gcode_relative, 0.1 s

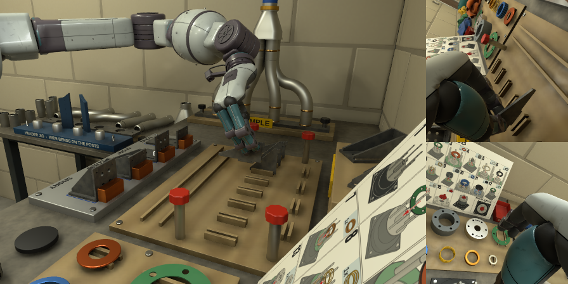R 775 -60 321, 0 0 -100, 100 -1 0, 119, tips 21 -14 152, 30 130 154, 6 130 155. L 795 518 79, 47 10 -88, -33 94 -7, 0, tips 21 -50 153, 29 -68 154, 6 -67 155. Base. Camera 1164 31 295, -66 68 -33, 71 70 2

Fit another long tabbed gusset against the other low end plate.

T2 G91 G1 X-23.4 Y1.7 Z2.6 A0.3 B0.0 C-0.2 S0.0
